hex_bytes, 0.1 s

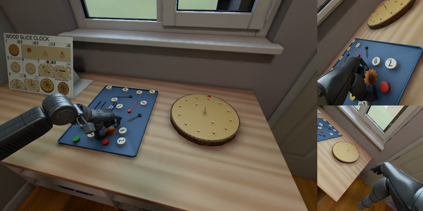R 388 102 94, 0 100 1, 5 -1 100, 96, tips 15 -12 123, 21 106 124, 4 106 125, -13 107 122, -28 104 102. L -202 463 371, 0 100 1, -63 0 -78, 28, tips 16 -18 107, 16 -77 107, 6 -44 68, -10 -40 60, -21 -40 54. Base. Head 3 29. Camera 463, -1 65 76, 100 1 0

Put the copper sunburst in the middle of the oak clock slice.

8008008008008008000008008008008008008008008008008008008008008008008047FC7D4800800800DE08007DF7FA8068207F38008007EC8017F67EE7FD7F87F1800800800800800
